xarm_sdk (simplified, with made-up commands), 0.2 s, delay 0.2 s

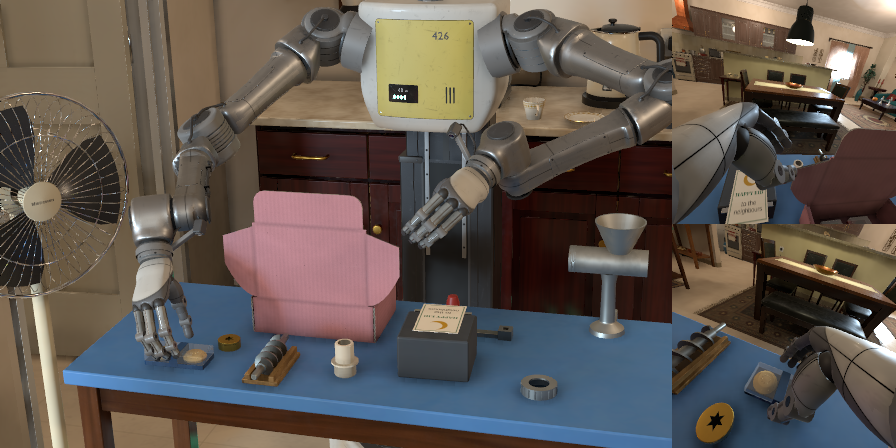R 851 -247 40, -2 34 -94, 100 6 0, 69, tips 12 9 134, 25 93 136, 7 94 135, -11 94 131. L 689 132 220, 28 -68 -68, -96 -22 -18, 27, tips 15 -29 134, 25 -72 136, 7 -73 136, -11 -73 131. Base. Camera 2389 619 854, -89 -33 -33, -33 94 -4
right.set_servo_cartesian([850.8, -247.5, 40.0, 179.9, -20.1, 93.3])
right.set_gripper_position(562)
right.move_thumb(11.7, 8.7, 134.3)
right.move_index(25.0, 93.4, 135.7)
right.move_middle(6.5, 93.6, 135.2)
right.move_ring(-11.3, 94.3, 131.4)
left.set_servo_cartesian([688.9, 131.5, 220.4, -165.2, -45.2, -87.6])
left.set_gripper_position(224)
left.move_thumb(15.0, -29.0, 134.0)
left.move_index(24.7, -72.2, 135.7)
left.move_middle(6.5, -72.9, 135.7)
left.move_ring(-11.4, -72.9, 131.3)
base.move(0.0, 0.0, 0.0)

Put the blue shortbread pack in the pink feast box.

right.set_servo_cartesian([850.8, -243.5, 22.9, 179.8, -20.0, 93.3])
right.set_gripper_position(563)
right.move_thumb(11.5, 8.5, 134.2)
right.move_index(24.9, 93.2, 135.6)
right.move_middle(6.5, 93.4, 135.3)
right.move_ring(-11.3, 94.4, 131.4)
left.set_servo_cartesian([688.8, 131.5, 220.6, -165.2, -45.2, -87.6])
left.set_gripper_position(226)
left.move_thumb(15.1, -28.6, 133.9)
left.move_index(24.7, -72.4, 135.8)
left.move_middle(6.5, -72.9, 135.9)
base.move(0.0, -0.1, 0.0)
